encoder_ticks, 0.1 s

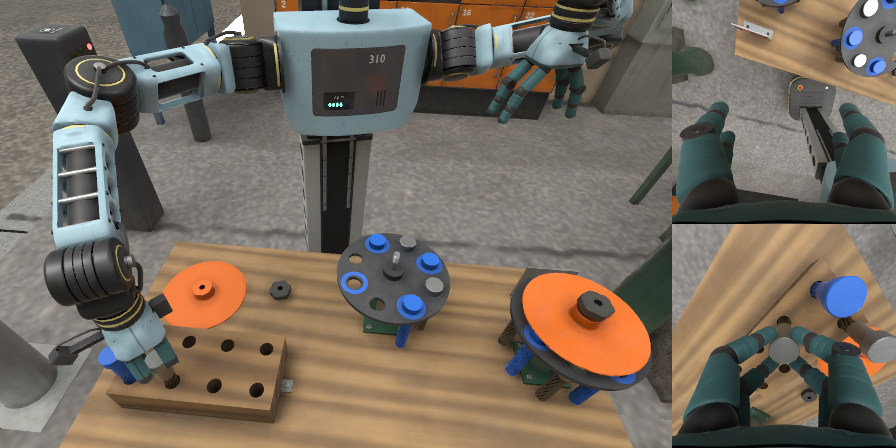R joints 103 54 -121 69 -75 73 -18, 545 -417 897, 1 0 -100, -88 -48 -1, 13, tips 19 -15 131, 19 15 131, -19 13 131, -19 -13 131. L joints 128 71 -88 121 -58 114 -33, 329 272 1162, 0 0 -100, 0 -100 0, 112, tips 19 66 131, 19 -66 131, -19 -66 131, -19 66 131. Torso joints 685. Base. Camera 845 -198 1441, -70 15 -69, 19 98 2
3218,2667,668,2836,1194,2879,1842,13,19,-15,131,19,15,131,-19,13,131,-19,-13,131,3501,2860,1046,3430,1388,3350,1677,112,19,66,131,19,-66,131,-19,-66,131,-19,66,131,685,0,0,2048

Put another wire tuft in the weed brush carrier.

3218,2668,668,2838,1193,2879,1843,0,19,0,124,19,-6,121,-19,-8,120,-19,8,120,3501,2861,1046,3430,1388,3350,1677,112,19,66,131,19,-66,131,-19,-66,131,-19,66,131,685,0,0,2048
